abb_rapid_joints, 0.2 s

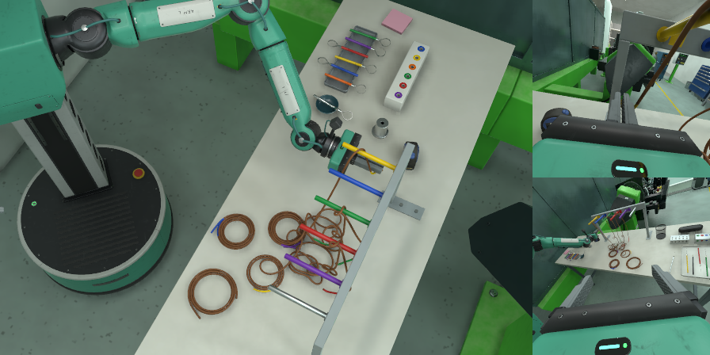R joints 56 24 -26 115 -96 81 4, 550 -28 1291, 20 88 -44, 93 -31 -20, 110. L joints 61 89 -98 83 -30 -48 -41, 528 864 1026, 69 72 -6, 72 -70 1, 4. Torso joints 717. Camera 1164 370 2454, -44 13 -89, 31 95 -1
T_ROB_R: MoveAbsJ [56.5,23.8,-25.5,115.0,-95.6,80.5,4.4], vmax, fine, tool0;
T_ROB_R: g_MoveTo 110.0;
T_ROB_L: MoveAbsJ [60.8,89.4,-98.0,82.7,-29.9,-48.0,-40.5], vmax, fine, tool0;
T_ROB_L: g_MoveTo 3.9;
Set_torso [717.2];

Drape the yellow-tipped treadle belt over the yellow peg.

T_ROB_R: MoveAbsJ [56.4,23.9,-25.4,115.2,-95.6,80.5,4.5], vmax, fine, tool0;
T_ROB_L: MoveAbsJ [58.9,88.4,-98.5,78.7,-24.1,-43.1,-41.2], vmax, fine, tool0;
T_ROB_L: g_MoveTo 0.0;
